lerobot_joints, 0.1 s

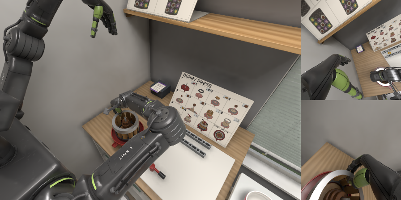R joints 109 18 -117 99 109 -27 -6, 451 71 1013, 3 6 -100, 23 97 7, 8, tips 14 34 124, 24 56 125, 6 56 125, -11 43 56, -22 42 51. L joints 137 3 -86 29 96 -113 33, 499 93 1440, -22 -3 -97, -97 -9 22, 96, tips 15 12 123, 21 -106 124, 4 -106 125, -13 -107 122, -28 -104 102. Torso joints 459. Base. Camera 107 -417 1651, 58 43 -69, 58 -81 -2
{"right_j1.pos": 109.1, "right_j2.pos": 18.1, "right_j3.pos": -117.0, "right_j4.pos": 98.5, "right_j5.pos": 109.3, "right_j6.pos": -26.8, "right_j7.pos": -6.2, "right_grip.pos": 8, "right_thumb_x.pos": 14.2, "right_thumb_y.pos": 33.6, "right_thumb_z.pos": 124.2, "right_index_x.pos": 24.3, "right_index_y.pos": 55.7, "right_index_z.pos": 125.3, "right_middle_x.pos": 6.0, "right_middle_y.pos": 56.4, "right_middle_z.pos": 125.3, "right_ring_x.pos": -10.5, "right_ring_y.pos": 43.1, "right_ring_z.pos": 55.6, "right_little_x.pos": -22.1, "right_little_y.pos": 41.8, "right_little_z.pos": 50.7, "left_j1.pos": 136.9, "left_j2.pos": 3.2, "left_j3.pos": -86.1, "left_j4.pos": 29.5, "left_j5.pos": 95.8, "left_j6.pos": -112.9, "left_j7.pos": 32.9, "left_grip.pos": 100, "left_thumb_x.pos": 15.1, "left_thumb_y.pos": 12.0, "left_thumb_z.pos": 123.1, "left_index_x.pos": 21.1, "left_index_y.pos": -105.6, "left_index_z.pos": 124.2, "left_middle_x.pos": 4.0, "left_middle_y.pos": -106.2, "left_middle_z.pos": 125.3, "left_ring_x.pos": -12.5, "left_ring_y.pos": -106.9, "left_ring_z.pos": 121.5, "left_little_x.pos": -28.1, "left_little_y.pos": -104.4, "left_little_z.pos": 102.2, "t1.pos": 459.0, "forward.pos": 0.0, "left.pos": 0.0, "turn_left.pos": 0.0}

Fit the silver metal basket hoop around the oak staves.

{"right_j1.pos": 108.6, "right_j2.pos": 17.8, "right_j3.pos": -117.5, "right_j4.pos": 98.4, "right_j5.pos": 108.8, "right_j6.pos": -26.4, "right_j7.pos": -6.0, "right_grip.pos": 0, "right_thumb_x.pos": 16.2, "right_thumb_y.pos": 45.8, "right_thumb_z.pos": 120.3, "right_index_x.pos": 23.2, "right_index_y.pos": 50.9, "right_index_z.pos": 123.9, "right_middle_x.pos": 5.6, "right_middle_y.pos": 51.3, "right_middle_z.pos": 123.0, "right_ring_x.pos": -10.8, "right_ring_y.pos": 43.3, "right_ring_z.pos": 55.2, "right_little_x.pos": -21.3, "right_little_y.pos": 41.0, "right_little_z.pos": 51.3, "left_j1.pos": 136.9, "left_j2.pos": 3.2, "left_j3.pos": -86.1, "left_j4.pos": 29.4, "left_j5.pos": 95.8, "left_j6.pos": -112.9, "left_j7.pos": 32.9, "left_grip.pos": 100, "left_thumb_x.pos": 15.0, "left_thumb_y.pos": 12.0, "left_thumb_z.pos": 123.1, "left_index_x.pos": 21.1, "left_index_y.pos": -105.6, "left_index_z.pos": 124.2, "left_middle_x.pos": 4.0, "left_middle_y.pos": -106.2, "left_middle_z.pos": 125.3, "left_ring_x.pos": -12.6, "left_ring_y.pos": -106.9, "left_ring_z.pos": 121.5, "left_little_x.pos": -28.2, "left_little_y.pos": -104.3, "left_little_z.pos": 102.2, "t1.pos": 459.0, "forward.pos": 0.0, "left.pos": 0.0, "turn_left.pos": 0.0}
